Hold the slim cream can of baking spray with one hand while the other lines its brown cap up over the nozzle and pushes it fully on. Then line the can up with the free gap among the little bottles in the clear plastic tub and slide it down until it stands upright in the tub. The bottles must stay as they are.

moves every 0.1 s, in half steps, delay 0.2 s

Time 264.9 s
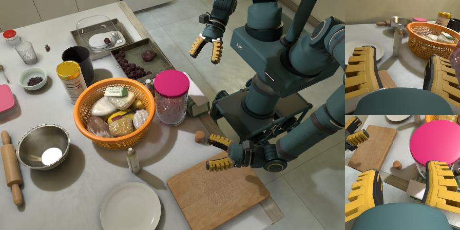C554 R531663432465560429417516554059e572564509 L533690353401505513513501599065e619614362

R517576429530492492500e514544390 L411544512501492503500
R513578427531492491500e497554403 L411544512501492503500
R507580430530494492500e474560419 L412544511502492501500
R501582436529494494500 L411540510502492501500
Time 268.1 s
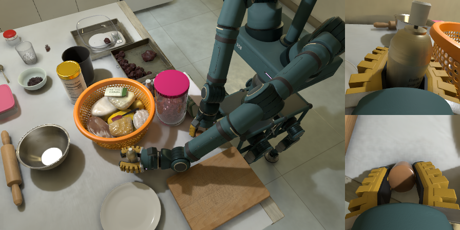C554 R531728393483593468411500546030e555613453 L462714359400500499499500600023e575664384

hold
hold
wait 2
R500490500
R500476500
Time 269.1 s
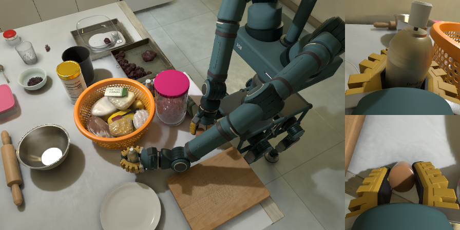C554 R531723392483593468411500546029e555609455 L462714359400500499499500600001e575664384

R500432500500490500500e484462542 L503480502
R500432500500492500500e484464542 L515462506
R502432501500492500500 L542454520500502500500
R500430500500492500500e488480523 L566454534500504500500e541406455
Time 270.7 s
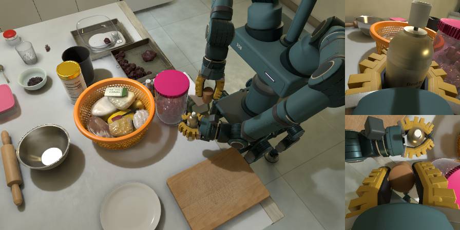C554 R532666396492593465403500524029e548584487 L514695386404500528528500596001e603623365

R500488507500498500500 L524496514
hold
hold
hold
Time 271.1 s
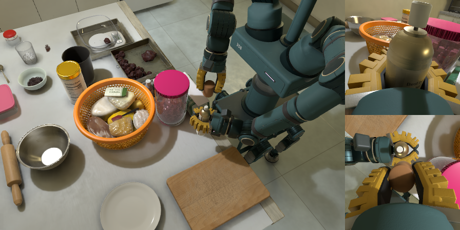C554 R532662397492593465402500522029e549582490 L523693390406500533533500594001e607619365

R497506482
R496512463
R495528453
R496538460e500528456
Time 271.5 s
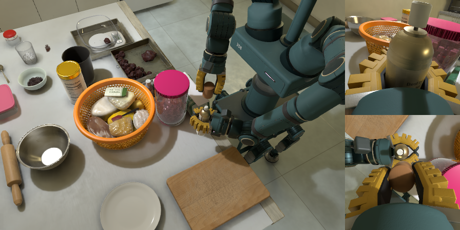C554 R532663395492593465402500522029e548583489 L523694390406500534534500594001e607619365

R497546477
R501546491
R501536498
R500526500
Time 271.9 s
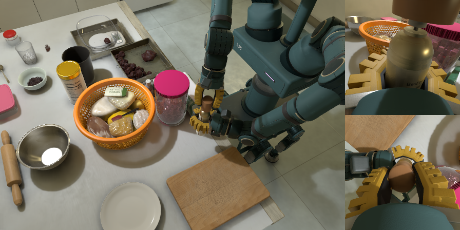C554 R531670388492593465402500522029e548589481 L523694390406500534534500594001e607619365

R500520500
R499518502
R499520502
R499524502
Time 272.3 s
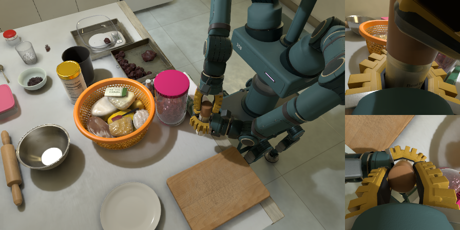C554 R531676388492593465402500522031e547591479 L523694390406500533533500594001e607619365

R499520502
hold
hold
hold
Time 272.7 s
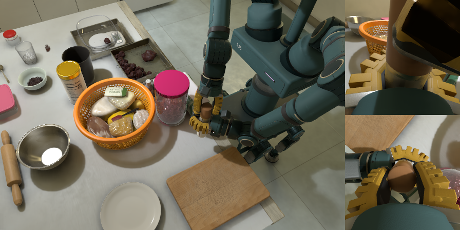C554 R531678388493593465402500521032e546592478 L522694390406499534534501594000e607620364

R497500501
R497494501
L503496499
hold
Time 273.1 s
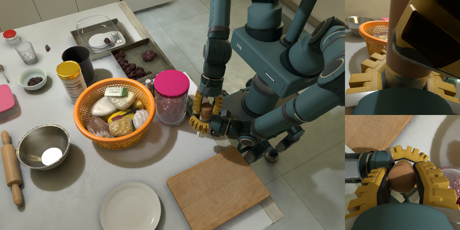C554 R531678388493593465402500522032e546592478 L522694390406499534534501594000e607620365

R497500501
L503500499501500498500
L503500499501500498540
L503502499501500498540
L503502499501500498540
L503502499501500498540
L503500499501500498540
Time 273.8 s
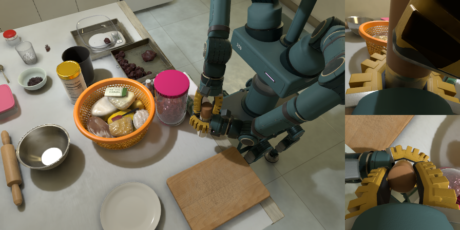C554 R531678388493593465402501522032e546592478 L523693390406499534534500594000e607619365

L500500500500500500540
L500502500500500500534
L500502500
hold
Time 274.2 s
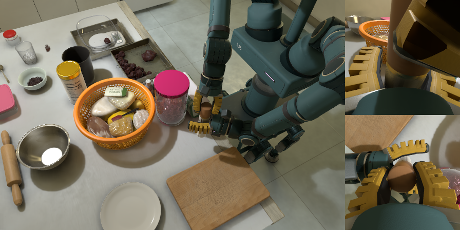C554 R531678388492593465402500522032e546591478 L523693390406500534534500594062e607619365

hold
L503500499
L523500493
L547500484
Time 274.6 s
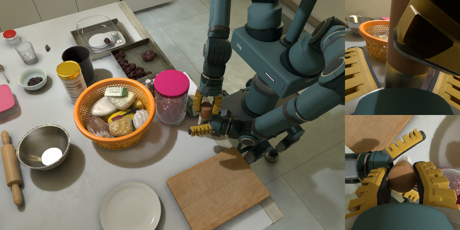C554 R531678388492593465402500522032e546591478 L523694390406500534534500594081e607619365

L568500475
R501498505 L582498472
R502492524 L587500470
R505484547500498500500 L585500471
